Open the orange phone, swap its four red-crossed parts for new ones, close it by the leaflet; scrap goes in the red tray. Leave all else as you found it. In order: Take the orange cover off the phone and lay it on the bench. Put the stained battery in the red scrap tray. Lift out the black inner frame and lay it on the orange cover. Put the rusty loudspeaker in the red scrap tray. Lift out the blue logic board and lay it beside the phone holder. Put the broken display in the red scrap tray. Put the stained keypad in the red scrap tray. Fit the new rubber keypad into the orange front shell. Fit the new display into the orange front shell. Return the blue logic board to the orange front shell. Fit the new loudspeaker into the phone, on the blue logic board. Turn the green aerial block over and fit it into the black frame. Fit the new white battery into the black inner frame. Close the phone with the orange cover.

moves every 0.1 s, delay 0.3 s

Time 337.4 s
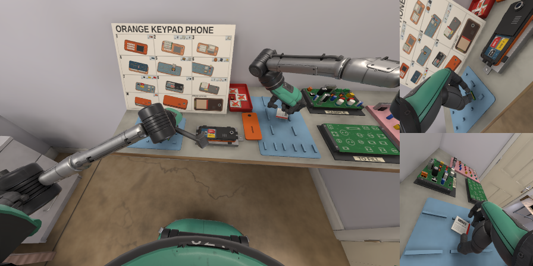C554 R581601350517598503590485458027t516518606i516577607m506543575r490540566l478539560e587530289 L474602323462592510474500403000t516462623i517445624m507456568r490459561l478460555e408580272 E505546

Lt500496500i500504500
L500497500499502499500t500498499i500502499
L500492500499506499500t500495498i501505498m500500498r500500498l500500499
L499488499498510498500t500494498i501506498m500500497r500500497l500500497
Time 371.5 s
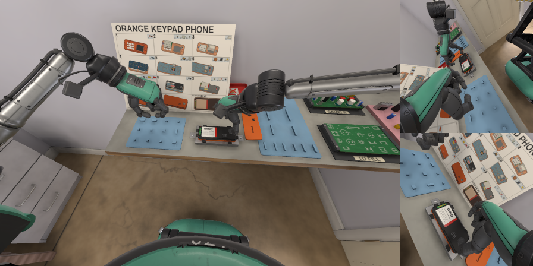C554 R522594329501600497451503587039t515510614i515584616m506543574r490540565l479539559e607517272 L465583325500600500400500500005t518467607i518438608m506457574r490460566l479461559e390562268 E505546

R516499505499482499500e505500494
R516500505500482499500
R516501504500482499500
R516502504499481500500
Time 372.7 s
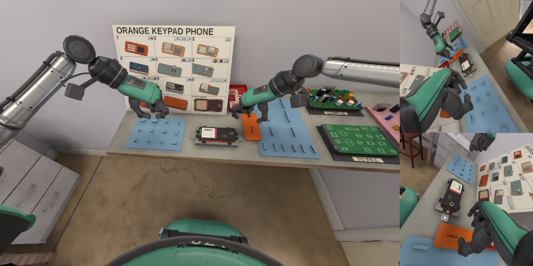C553 R544596336506600498403506524039t515510614i515584616m506543574r490540566l479539559e613527268 L465584325500600500400500500005t518467607i518438608m506457574r490460566l479461559e390562269 E505546

R504510501500495500500
R502506500500497500500
hold
hold
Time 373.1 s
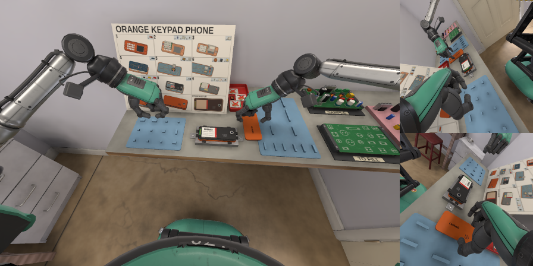C554 R548602336507600499401507509039t515510614i515584616m506543574r490540566l479539559e611529270 L465583325500600500400500500005t518467607i518438608m506457574r490460566l479461559e390562268 E505546

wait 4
R500504500500500499500
R500507500
R500507499500499499500
R500506499
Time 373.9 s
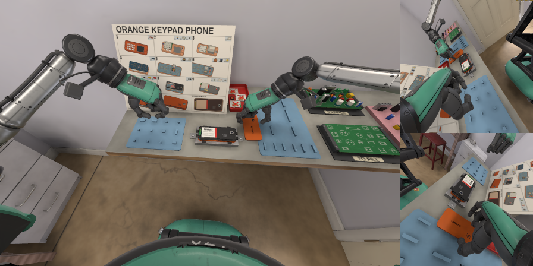C553 R548603337507600499400507507039t515510614i515584616m506543574r490540566l479539559e611530271 L465583325500600500400500500005t518467607i518438608m506457574r490460566l479461559e390562268 E505546

hold
hold
R500499500
hold
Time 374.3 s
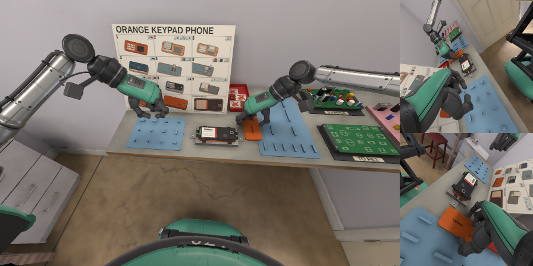C553 R548606336508600499401508506039t515510614i515584616m506543574r490540566l479539559e610531271 L465583325500600500400500500005t518467607i518438608m506457574r490460566l479461559e390562268 E505546

hold
R500500500
R500501500
R500502500
hold
R500501500
R500502500t500503496i501497496
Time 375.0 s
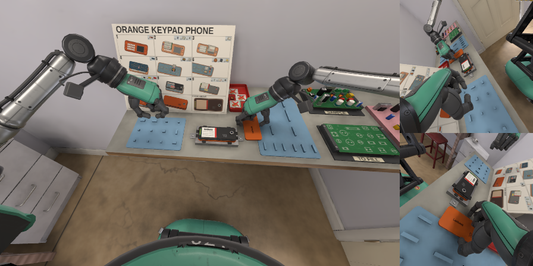C553 R548606337508600499401508506039t515510614i515584616m506543574r490540566l479539559e610531271 L465583325500600500400500500005t518467607i518438608m506457574r490460566l479461559e390562268 E505546

R500503500t501505493i501495493
R501503500t501505494i501495493
R501502499t500500501i500500501
R500503499t499502503i500498503m500500499r500500499
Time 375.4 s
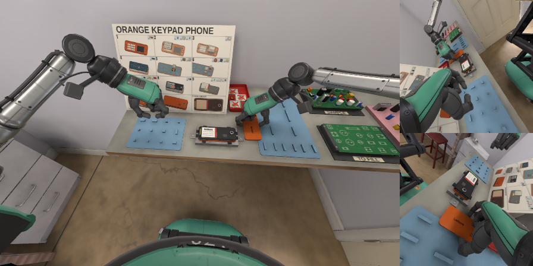C553 R548607337508600499401508506035t515512611i515581612m506543574r490540566l479539559e610532271 L465583325500600500400500500005t518467607i518438608m506457574r490460566l479461559e390562269 E505546

R500505499t499503503i500496503m500500497r500500497l501500497
R501505500t500504500i500495499
R501504500t500505499m500500497r500500497
R501502500m500500497r500500497l500500498
